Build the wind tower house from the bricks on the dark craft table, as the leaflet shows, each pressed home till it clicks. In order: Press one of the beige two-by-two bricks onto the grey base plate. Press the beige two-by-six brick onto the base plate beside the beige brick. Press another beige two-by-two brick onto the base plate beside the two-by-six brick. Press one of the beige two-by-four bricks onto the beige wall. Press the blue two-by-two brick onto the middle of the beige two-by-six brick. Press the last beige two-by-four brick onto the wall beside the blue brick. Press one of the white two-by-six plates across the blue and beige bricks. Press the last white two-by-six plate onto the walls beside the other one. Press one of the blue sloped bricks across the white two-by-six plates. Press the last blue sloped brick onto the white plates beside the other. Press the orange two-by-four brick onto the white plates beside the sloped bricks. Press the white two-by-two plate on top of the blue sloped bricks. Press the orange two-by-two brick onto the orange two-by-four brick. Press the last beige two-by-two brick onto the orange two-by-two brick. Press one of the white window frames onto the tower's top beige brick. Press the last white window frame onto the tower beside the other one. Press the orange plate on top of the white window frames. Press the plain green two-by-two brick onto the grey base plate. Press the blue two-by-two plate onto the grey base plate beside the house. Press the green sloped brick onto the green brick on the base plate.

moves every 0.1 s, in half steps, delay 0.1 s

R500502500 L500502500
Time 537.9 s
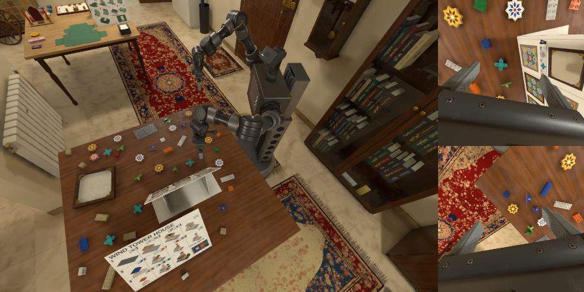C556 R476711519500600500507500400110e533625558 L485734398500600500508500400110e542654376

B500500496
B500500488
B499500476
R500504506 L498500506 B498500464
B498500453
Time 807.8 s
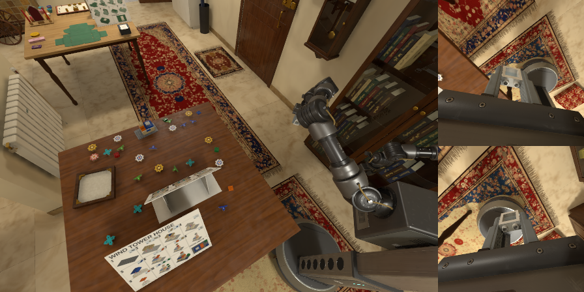C556 R742771384500600500599500516031e793674370 L628712439500600500595500468031e603637383

B571506584
B572506584
B571506585
B571506585
B571506584
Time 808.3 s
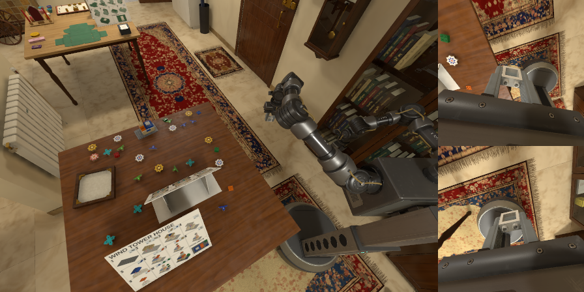C556 R711771427500600500588500547031e764674430 L585712442500600500600500500031e580637381

B571506584
B569506582
B567506580
B565506578
B564505575
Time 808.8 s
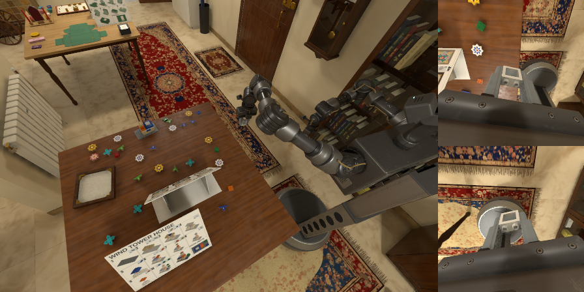C556 R673771454500600500571500570031e718674476 L548712433500600500596500529031e559637372

B562505572
B560505571
B556505567
B553504562
B550504558
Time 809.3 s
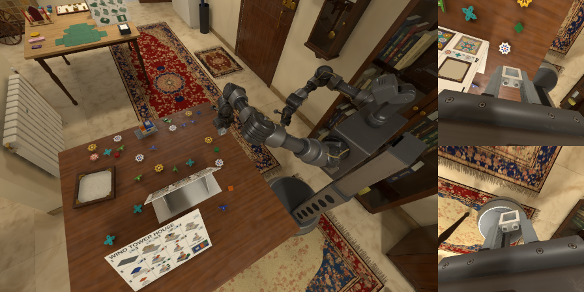C556 R626771471500600500546500589031e668674503 L514712412500600500582500557031e544637359

L502502500 B546503553
B544503548
R500500496 B540503543
L498502488 B535502538
R500496484 B531502533
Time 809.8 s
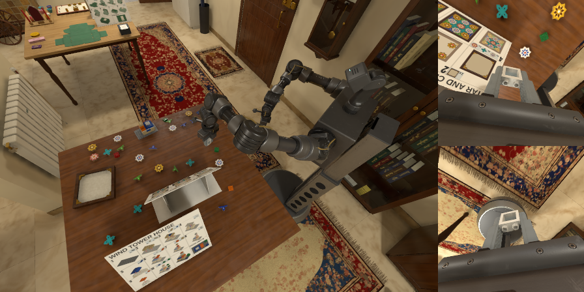C556 R595771474500600499528501596031e625673513 L496712396500600499570501572031e535637345

B527502529
L520488486 B523501524
B518501515
R518502520 L521486527 B513501510
B509501506
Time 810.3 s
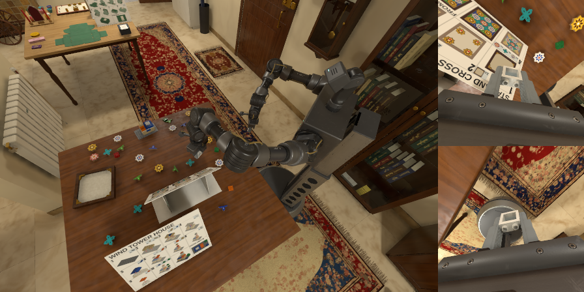C556 R571770469501600501514499599031e602672516 L484713377500600501559499581031e533636335

R502502502 B505501503
B504501501
L501508478 B508501499
B517501495
B527500486
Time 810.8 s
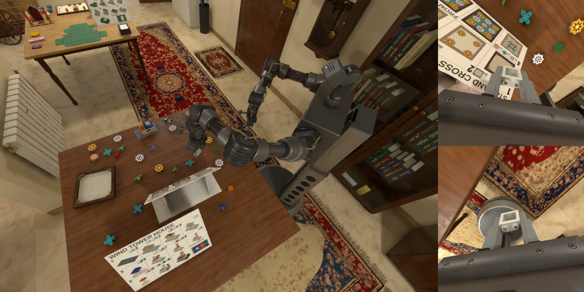C556 R568771471500600500513500599031e597672517 L482713378500600500558500581031e531636335

B537500476
L511498534 B544499471
B551498467
R516502516 L523490523 B556497464
L516500504500500498500 B561497466
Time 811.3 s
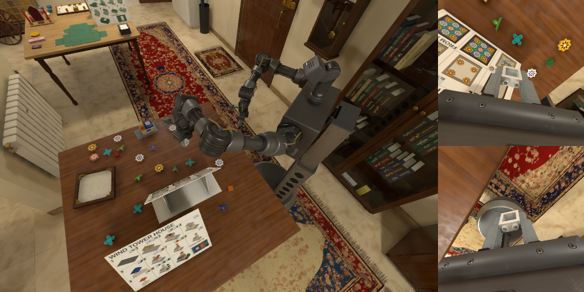C556 R554771488500600500518500598031e589672537 L463712399500600500562500578031e511634356

B564497467
B568496464
L464528495 B571496468
L458532493 B570496471
B568496471
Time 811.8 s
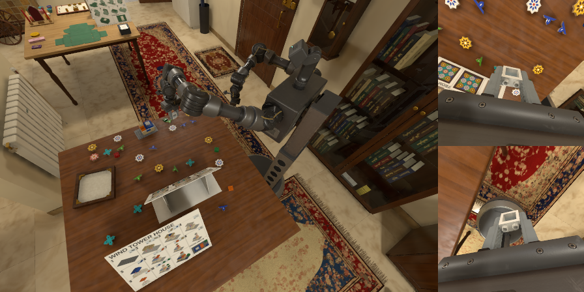C556 R538771521499600500530500595031e573674561 L438711444500600499572501570031e475636397

B564496473
L526480503 B562496475
L514492504500500504500 B557497477
B550497482
R476512509 L470522511 B544497485
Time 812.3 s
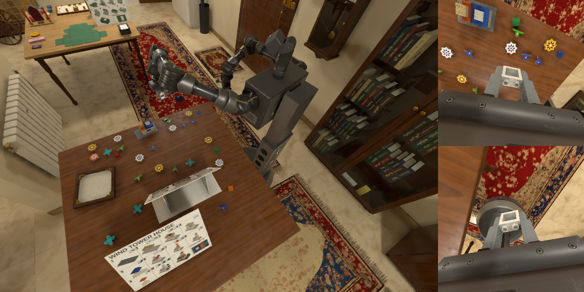C556 R525770553499600501540500592031e562674590 L417710487499600501579501562031e447636440

B537498488
B529498494
B518498497
B509498500
hold
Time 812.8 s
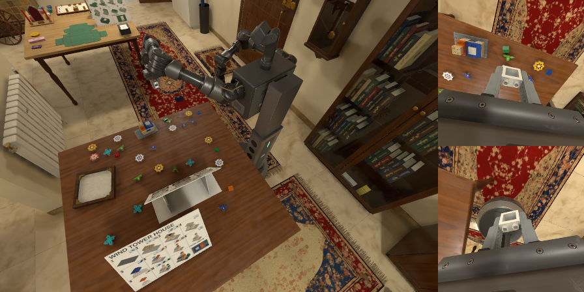C556 R514771573500600499545500589031e556674605 L402713513500600499582500558031e434637462

hold
hold
hold
hold
hold
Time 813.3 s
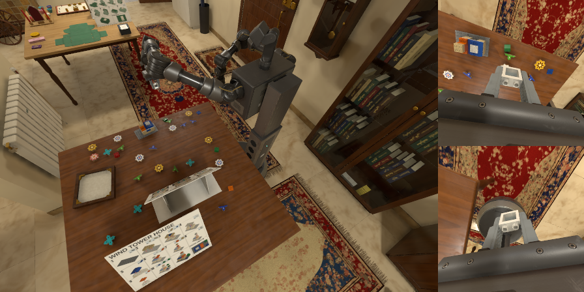C556 R514770570500600501544499590031e556673605 L403712508500600501581500558031e434636459

hold
R504506510
hold
hold
R502502506500498500500 L498506500 B500500500
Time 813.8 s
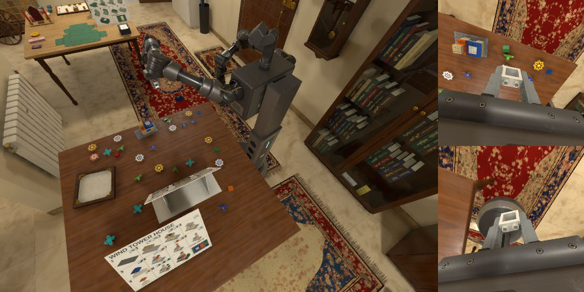C556 R515771571500600500545500589031e558674607 L403712511500600500582500558031e434636463

R515496524500488500500 L484524480
R529488549500476500500 L467544453
R542482571500466500500 L452564429
R552478585502458500500 L444574421502498500500
R560478597500456498500 L444578425
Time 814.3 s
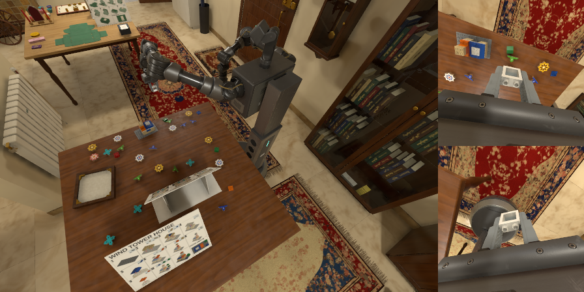C556 R520769581500600500532501595031e563670612 L398719505500600500582500558031e432641455

R563480608500456498500 L446576431
R563482610498456500500e583456540 L447576437
R563482610498454500500 L447576437e489552472
R561482609500456500500 L446576435e489560474
R562482605500456500500 L444576433500498500500e491562478
